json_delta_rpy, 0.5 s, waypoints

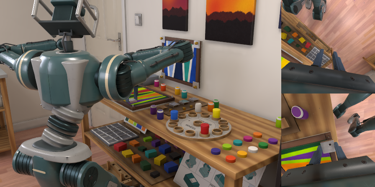R 365 -101 62, -1 0 -100, -85 52 1, 40. L 347 299 123, 0 0 -100, 1 100 0, 30. Base. Camera -944 -795 541, 86 42 -29, 43 -90 -3

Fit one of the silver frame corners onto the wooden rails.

{"right": {"position": {"x": -8.1, "y": -13.1, "z": -7.3}, "rotation": {"roll": -0.4, "pitch": -0.1, "yaw": 0.4}, "grip": 0.27}, "left": {"position": {"x": -0.1, "y": 0.1, "z": 0.1}}, "base": {"forward": 0.1, "left": 0.0, "turn_left": 0.0}}
